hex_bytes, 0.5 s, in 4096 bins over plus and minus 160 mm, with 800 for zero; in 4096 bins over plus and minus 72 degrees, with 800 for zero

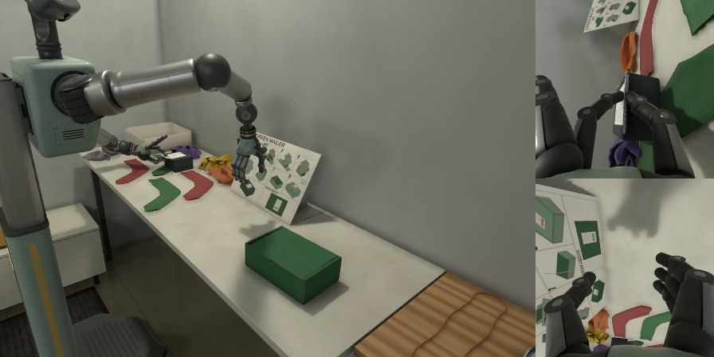R -52 498 1265, 7 100 6, -71 9 -70, 87, tips 0 -53 145, 23 52 146, 0 52 147, -23 51 147. L -533 620 1794, 98 13 -18, -15 98 -14, 0, tips 0 8 145, 23 -100 131, 0 -7 147, -23 -102 129. Base. Camera 702, 1 38 93, 100 -2 0

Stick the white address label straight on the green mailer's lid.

8008047FD8008008004D78008008008008008008008008008008008008C9685696800800800FFF8007A47CF80088386C8008797B680087D867800800800
